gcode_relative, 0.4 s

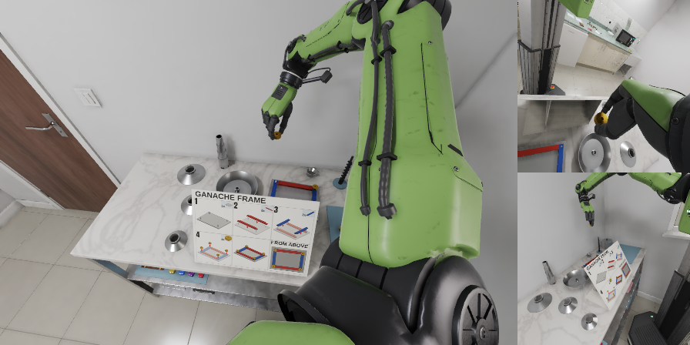R 477 -404 422, 0 1 -100, -13 99 1, 12, tips 16 29 124, 16 66 125, 6 45 62, -10 43 56. Base. Head -38 48. Camera 112 -49 805, 53 -41 -74, -62 -79 0

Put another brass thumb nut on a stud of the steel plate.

G91 G1 X0.5 Y0.4 Z-41.4 A0.0 B0.0 C0.0 S0.0
